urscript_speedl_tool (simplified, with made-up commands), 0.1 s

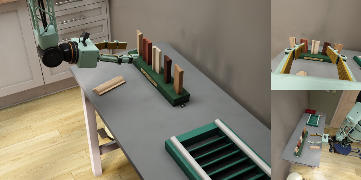R -47 781 1306, 86 26 44, 45 -1 -89, 107. Camera 968, -1 60 80, 100 2 0

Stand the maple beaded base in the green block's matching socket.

halt
